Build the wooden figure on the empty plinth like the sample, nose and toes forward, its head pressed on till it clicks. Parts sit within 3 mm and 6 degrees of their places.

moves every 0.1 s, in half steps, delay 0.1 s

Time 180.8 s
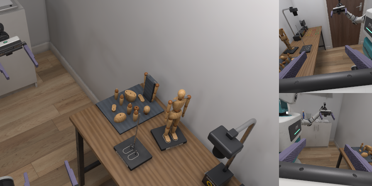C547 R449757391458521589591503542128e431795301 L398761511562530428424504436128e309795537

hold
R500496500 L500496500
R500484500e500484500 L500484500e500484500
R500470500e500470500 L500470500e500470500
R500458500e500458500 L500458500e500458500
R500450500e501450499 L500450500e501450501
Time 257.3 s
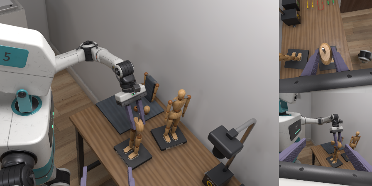C547 R503727377492521598600503508128e455765300 L532780461531586459421500439040e468750544

L500528500
L499512501
L500504500
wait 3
L500502500
L500504500
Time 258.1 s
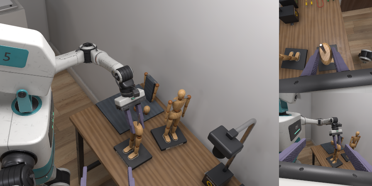C547 R503727377492521598600503508128e455765300 L532787461531586459421500439040e467753545

L500506500
L500506500
L500508500
L499510501
L499512501
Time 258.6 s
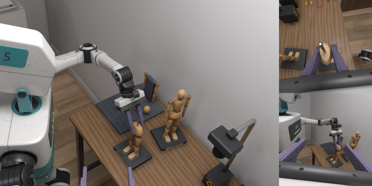C547 R503727377492521598600503508128e455765300 L532789461531586459421500439040e467754545

L500512500
hold
hold
L500502500500500500514
hold
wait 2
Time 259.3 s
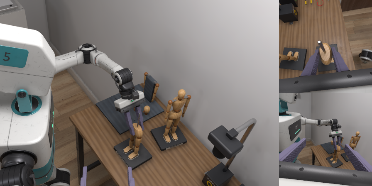C547 R503727377492521598600503508128e455765300 L532791461531586459421500439040e466755545

hold
hold
L499496501
L494482508
L490466518500498500500
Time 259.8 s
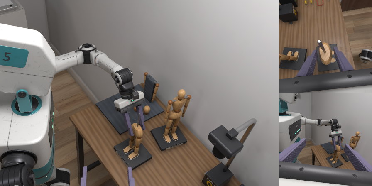C547 R503727377492521598600503508128e455765300 L531790462531586459421500439054e466755545

L488456531500494500500
L489456544500486500489
L496476562499474499500
L504502579497460497500
L507530596497450497500e433502543
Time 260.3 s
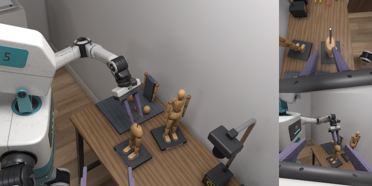C547 R503727377492521598600503508128e455765300 L529782474538585464431500428043e460751551

L504548608497444497500e426502541
L498558610497442497500
L497562609499442496500
L497564609499444496500
L497562609499444496500
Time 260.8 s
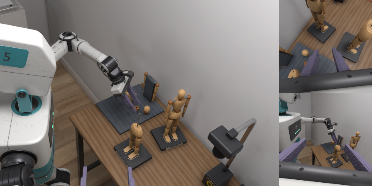C547 R503727377492521598600503508128e455765300 L530796503554583487477500403043e440752562

L494562609501444496500
L495560602501448496500
L500560578500462497500
L505558551501476499500
L508546526501488499500
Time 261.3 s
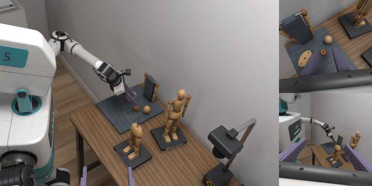C547 R503727377492521598600503508128e455765300 L529811527558581510518499402043e429755564

L508530509
L504514501
L501506499
hold
hold
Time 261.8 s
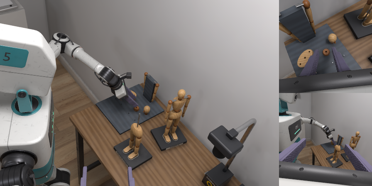C547 R503727377492521598600503508128e455765300 L530818530558581513523500403043e430757564

L506518500501498501497
L511536503
L515552505500500500500e513514493
L518556505e514516492
L515548505500500500497e513516493
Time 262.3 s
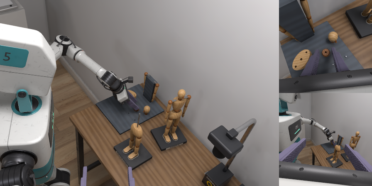C547 R503727377492521598600503508128e455765300 L532825531557581514524500403040e432760563

L510534502
L504514501
L500504500
L500500500
L500500500500500500497
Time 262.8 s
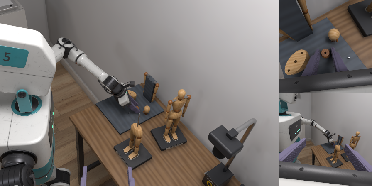C547 R503727377492521598600503508128e455765300 L535833531557581514524500403037e434762561

hold
L500500500500500500497
hold
L500500500500500500497
hold
L500496500
L500480500
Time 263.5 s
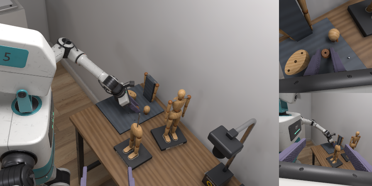C547 R503727377492521598600503508128e455765300 L535833531557581514524500403031e434763561

L500464500
L500462500
L500470500
L500484500
L500494500
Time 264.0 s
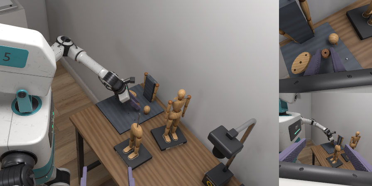C547 R503727377492521598600503508128e455765300 L535826531557581514524500403031e434760562

hold
hold
L501480496500502500500
L500456486500504500500
L499430459500512500500
L498414432500522500500
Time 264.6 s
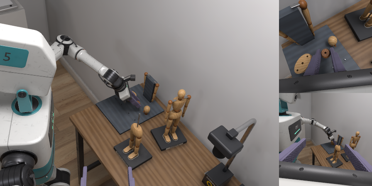C547 R503727378492521598600503508128e455765300 L535821531557581514523500403031e434759562

L499406415500528500500
L499406409500532500500
L498406408500532500500e541474491
L496406407500532500500
L496406407500530500500
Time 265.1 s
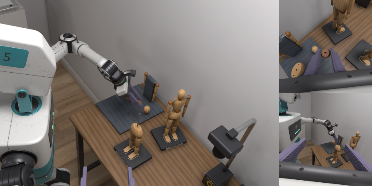C547 R503727378492521597600503508128e455765300 L534795508559581499497500400031e442753561

L498406408497530500500
L498406408497532500500
L498406408500532500500
L496406407500530500500
L496408409500530500500
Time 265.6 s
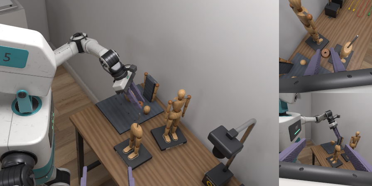C547 R503727378492521597600503508128e455765300 L533769483556581481468500405031e458746553

L496418421500526500500
L496436435499522499500
L497470456499516499500
L499500473499510499500
L500520486
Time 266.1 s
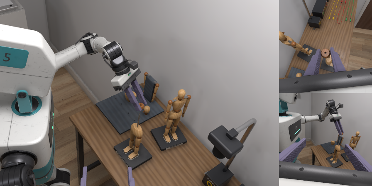C547 R503727377492521598600503508128e455765300 L532751464550581469448500415031e471736542

L501528496
L501520501
hold
hold
hold
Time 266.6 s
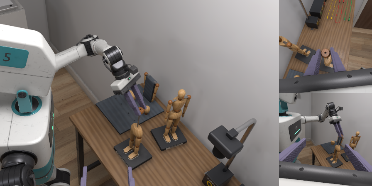C547 R503727377492521598600503508128e455765300 L532755462550580468446500416031e471739542

L499502501500500500494
L499504501
L500506500
L500508500
L500508500
L500506500
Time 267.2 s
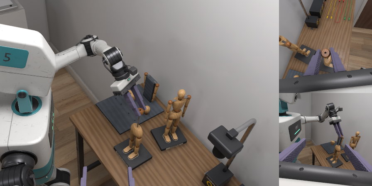C547 R503727377492521598600503508128e455765300 L532757462550580468446500416030e470740543

L500506500
L500508500
L500506500
hold
hold
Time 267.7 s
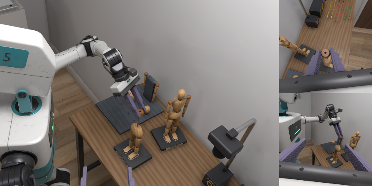C547 R503727377492521598600503508128e455765300 L532758462550580468446500416030e470741543

L500520500
L500542500
L500558500
L500564500
L500566500
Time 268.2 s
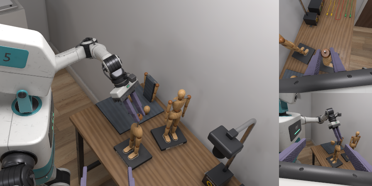C547 R503727377492521598600503508128e455765300 L532766462550580468446500416030e469745544

L500562500
L500548500
L500530500
hold
L500504500
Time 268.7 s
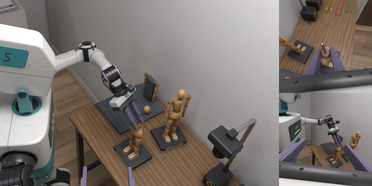C547 R503727377492521598600503508128e455765300 L532780462550580468446500416030e466752546

hold
hold
L500500500501500501514
hold
hold
hold
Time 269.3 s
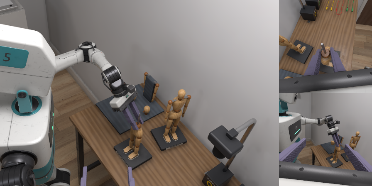C547 R503727377492521598600503508128e455765300 L532781462550581469446500416030e466752546

hold
hold
L499496501
L489484508e488486514
L478472521
L474472542
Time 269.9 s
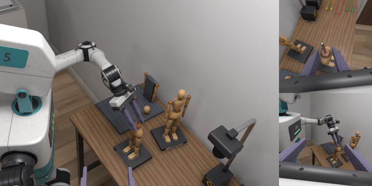C547 R503727377492521598600503508128e455765300 L531779463550581468446500416044e465751547

L475484563499498501513
L481508587
L485530603500498500500
L489540613501496501500
L489542616501496501500
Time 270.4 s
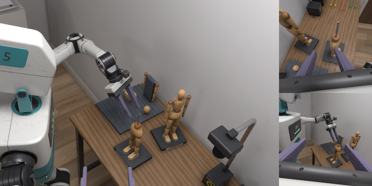C547 R503727377492521598600503508128e455765300 L525778482550581469447500415057e448750559

L489544616501496501500
L489544616501494501500
L491544614
L492544616501496501500
L491544617501494501500
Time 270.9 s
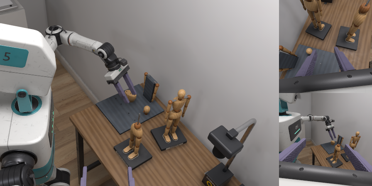C547 R503727377492521598600503508128e455765300 L522790513551581471451500413057e422748566

L489544616
L489542610500496500500
L491540600500496500500
L497544572503496500500
L505548543
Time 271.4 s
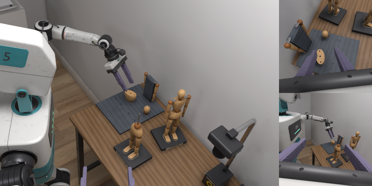C547 R503727377492521598600503508128e455765300 L520802543551581473454499411057e410743567

L508544517
L508530503
L504516499
L501504499
hold
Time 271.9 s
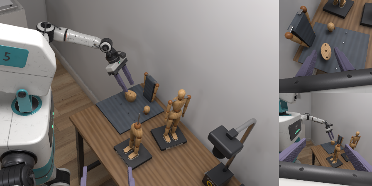C547 R503727377492521598600503508128e455765300 L521811549551582474455500411057e412745567

hold
hold
hold
L506518497500500500497
L511538495
L514554492
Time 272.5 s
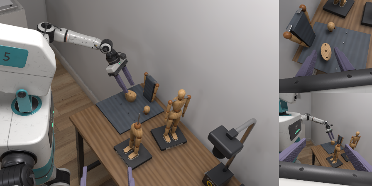C547 R503727377492521598600503508128e455765300 L522814548551582474455500411057e413746567

L516558490
L513548493500500500500
L510534496500500500497
L506516497
L501504499500500500497
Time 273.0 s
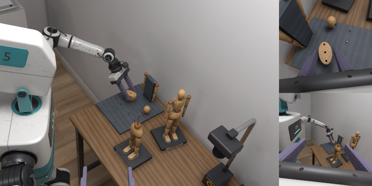C547 R503727377492521598600503508128e455765300 L525826547551582474455500411051e418752566

L500500500
L500500500500500500497
hold
L500500500500500500497
hold
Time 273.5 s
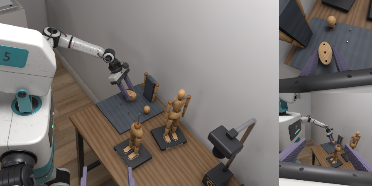C547 R503727377492521598600503508128e455765300 L525826547551582474455500411045e418752566

L500500500500500500497
hold
L500500500500500500497
hold
L500496500500500500497
L500482500
L500464500
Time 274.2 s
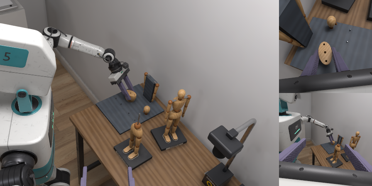C547 R503727377492521598600503508128e455765300 L525825547551582474455500411040e418752566

L500460500
L500468500
L500484500
L500494500
L500498500
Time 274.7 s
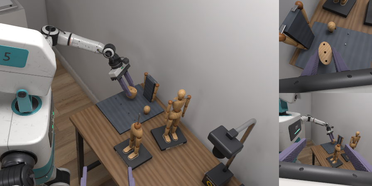C547 R503727377492521598600503508128e455765300 L525818547551582474455500411040e417750566

hold
L500496500
L500480494
L502458484500502500500
L504436458500506500500
L506424431500512500500e513488502
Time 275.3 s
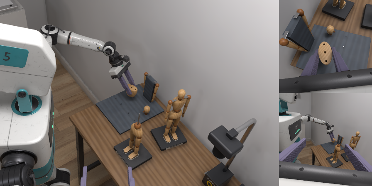C547 R503727377492521598600503508128e455765300 L526812544551582474454500411040e417749567

L507420412500514500500
L508418401500514500500
L508418398500516500500
L508416401500516500500
L508416401499516501500
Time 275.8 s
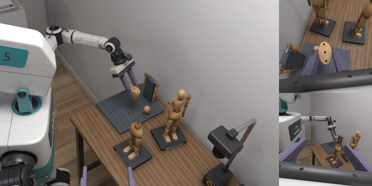C547 R503727377492521598600503508128e455765300 L528789519547582468443501418040e424748566

L509416400499516501500
L509418400500516500500
L508418401499516499500
L506418400499516499500
L506416400500516500500e584462458
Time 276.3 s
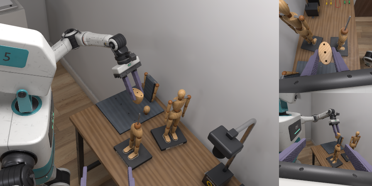C547 R503727377492521598600503508128e455765300 L529767492542582461431500427040e446746560

L506416400500516500500
L507420404500514500500
L507430415499512499500
L506444428499512499500
L502474451
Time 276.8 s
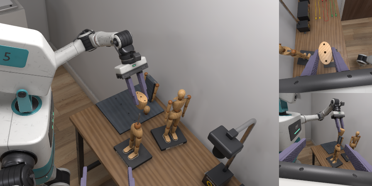C547 R503727377492521598600503508128e455765300 L531748469537582457423500436040e467735546

L502504470499504499500
L502522487
L500526497
L500518500
hold
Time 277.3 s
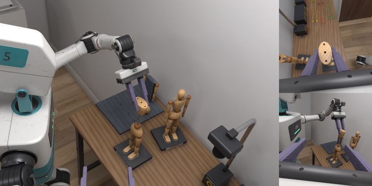C547 R503727377492521598600503508128e455765300 L531748461535582455421500439040e471735542

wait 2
L501500501500500500494
L501504501
L500508500
L500508500
L500506500
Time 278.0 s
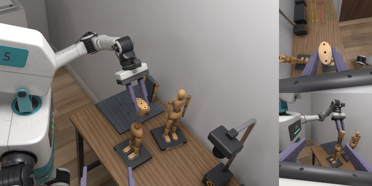C547 R503727377492521598600503508128e455765300 L532750461535582454421500439040e470736542

L500506500
L500506500
L500508500
L500508500
hold
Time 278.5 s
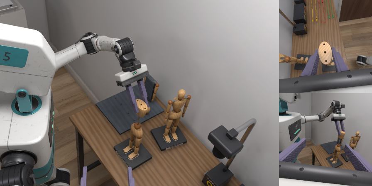C547 R503727377492521598600503508128e455765300 L532751461535582455421500439040e470737543

hold
hold
L500514500
L500530500
L499544501
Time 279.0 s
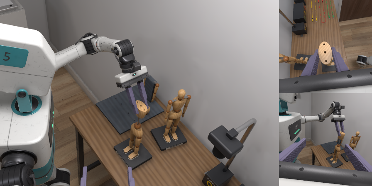C547 R503727377492521598600503508128e455765300 L532754461535582455421501439040e470738543

L499550501
L500552500
L500548500501502501500
L500536500
L500522500
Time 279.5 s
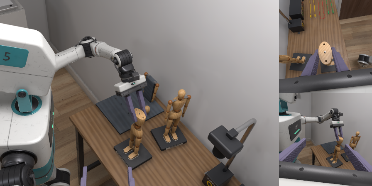C547 R503727377492521598600503508128e455765300 L532767461534582454420500440040e468744545

L500510500
hold
hold
L500500500499500501514
hold
hold
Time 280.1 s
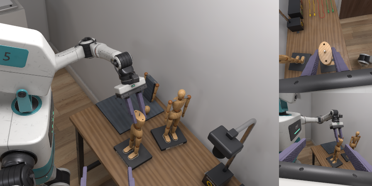C547 R503727377492521598600503508128e455765300 L532769461534582454420500440040e467746546

hold
L499498501
L491482511
L485466522
L485456536501498499500
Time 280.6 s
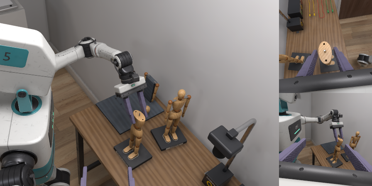C547 R503727377492521598600503508128e455765300 L531768462534582454420500440054e466745546

L491458548501496499483
L504476568501494501500
L518496588503492503500
L529512605503490503500
L536522615504488501500
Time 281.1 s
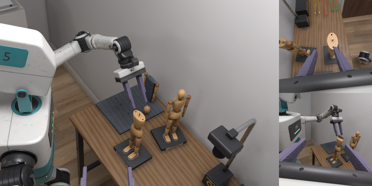C547 R503727377492521598600503508128e455765300 L530760475536582456422500437054e460742552

L540528620504486501500
L540530620504486501500
L539532618504486501500
L540532617503486500500
L542532618503486500500
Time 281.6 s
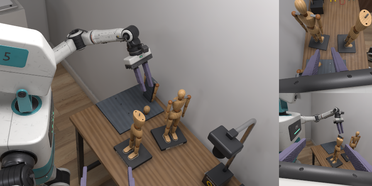C547 R503727377492521598600503508128e455765300 L540766507539584463430501429037e452745557

L539530618504488501500
L537530611504488501500
L536530601504488501500
L531536576504490501500
L525542543503494500500
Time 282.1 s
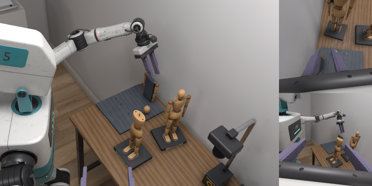C547 R503727377492521598600503508128e455765300 L551776541541586469439501421037e454745556

L518538516
L513530502
L507516496
hold
hold
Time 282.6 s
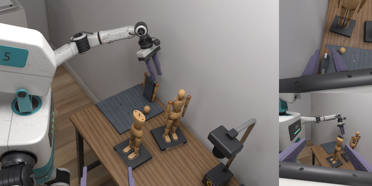C547 R503727377492521598600503508128e455765300 L556784546542586471441502419037e456747554

hold
hold
L503518497500498500496
L509538495
L514554492501498501500
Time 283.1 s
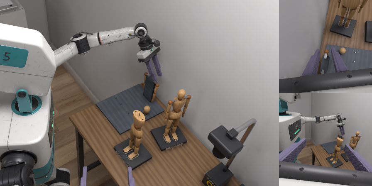C547 R503727377492521598600503508128e455765300 L556787546542586472442502419037e456748554

L516556490
L513548490500498500500
L509532495500498500496
L506516497
L501504499500500500497
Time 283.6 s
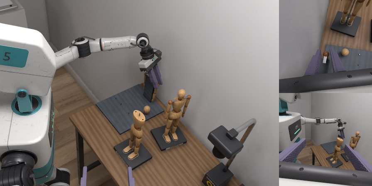C547 R503727377492521598600503508128e455765300 L559799544542587473443502418029e457753553

hold
L499500501500500500496
hold
L500500500500500500496
hold
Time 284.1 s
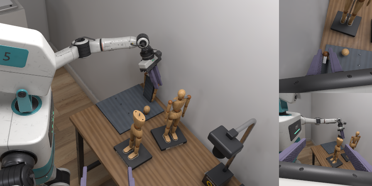C547 R503727377492521598600503508128e455765300 L559799544542587473443502418022e458753553

L500500500500500500496
hold
L500498500500500500496
L501486499
L501474499
L501472499
L501476499
